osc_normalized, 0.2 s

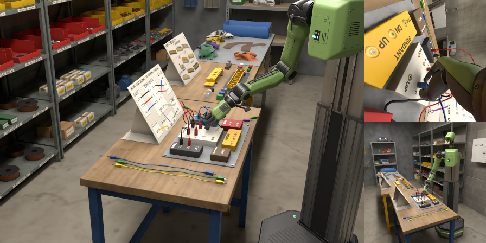R 429 -337 860, 32 -56 -76, 86 50 -1, 13, tips 15 27 124, 15 67 126, 7 43 69, -10 40 64. Base. Camera 1469 1202 1676, -46 -79 -40, -87 50 1

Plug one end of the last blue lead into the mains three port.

[-0.016, 0.023, 0.036, 0.000, 0.000, 0.000, 0.74, 0.000, 0.000, 0.000, 0.000, 0.000, 0.000, 0.000, 0.000, 0.000, 0.000, 0.000, 0.000, 0.000, 0.000, 0.000]
